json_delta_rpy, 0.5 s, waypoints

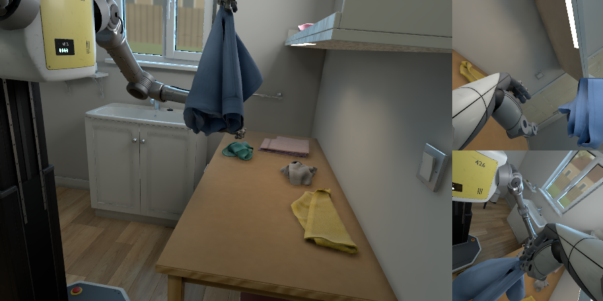R 529 26 1450, 5 1 -100, -54 84 -2, 0, tips 17 38 133, 24 50 134, 6 50 135, -11 51 132. L 534 268 1071, 1 -100 1, -100 -1 0, 54, tips 13 -16 134, 25 -86 135, 7 -85 135, -11 -86 131. Base. Camera 652 -802 1363, -10 94 -33, 99 14 8

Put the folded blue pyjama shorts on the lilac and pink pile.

{"right": {"position": {"x": 0.3, "y": -0.3, "z": 9.3}, "rotation": {"roll": -0.5, "pitch": 1.2, "yaw": 10.5}, "thumb": {"thumb_x": 3.7, "thumb_y": 29.9, "thumb_z": -13.4}, "index": {"index_x": -4.9, "index_y": -17.3, "index_z": -8.8}, "middle": {"middle_x": -0.6, "middle_y": -8.4, "middle_z": -5.8}}, "left": {"position": {"x": 0.0, "y": -0.1, "z": 0.2}, "grip": 0.51, "thumb": {"thumb_x": 0.1, "thumb_y": -0.1, "thumb_z": 0.0}, "middle": {"middle_x": -0.4, "middle_y": -0.5, "middle_z": -0.5}, "ring": {"ring_x": 0.1, "ring_y": 0.1, "ring_z": 0.8}}, "base": {"forward": -0.2, "left": 0.0, "turn_left": 0.0}}
